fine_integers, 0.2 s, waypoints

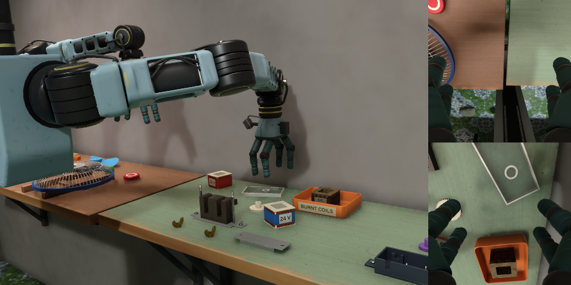R 599 -268 84, 0 -1 -100, 100 -8 0, 83, tips 19 -50 131, 19 49 131, -19 50 131, -19 -49 131. L 440 80 226, 0 0 -100, 0 -100 0, 112, tips 19 66 131, 19 -66 131, -19 -66 131, -19 66 131. Base. Camera -332 -894 367, 73 65 -18, 65 -75 -6
59892,-26759,8442,23007,21278,-84,8267,1914,-4974,13063,1857,4913,13094,-1857,4965,13136,-1857,-4911,13115,44019,7971,22643,-31399,-7,33,11170,1854,6610,13104,1857,-6606,13105,-1857,-6607,13105,-1857,6614,13101,0,0,0

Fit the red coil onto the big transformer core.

60099,-20159,8407,23514,20812,27,8339,1910,-4980,13063,1857,5008,13082,-1857,4982,13133,-1857,-5001,13102,44030,7987,22625,-31403,-6,36,11170,1854,6610,13104,1857,-6606,13105,-1857,-6607,13105,-1857,6614,13101,-1,-4,2
